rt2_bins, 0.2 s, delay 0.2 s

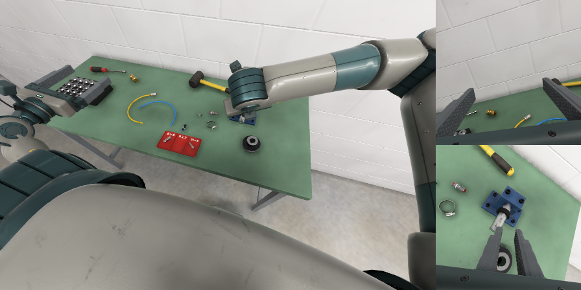R 523 51 1014, 58 -1 -81, 38 -88 28, 24. L 399 603 1118, 99 9 -7, 8 -99 -13, 128. Camera 117 25 1423, 48 17 -86, 34 -94 0

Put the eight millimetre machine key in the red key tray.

0 137 133 117 141 127 114 208 128 128 128 128 128 128 0
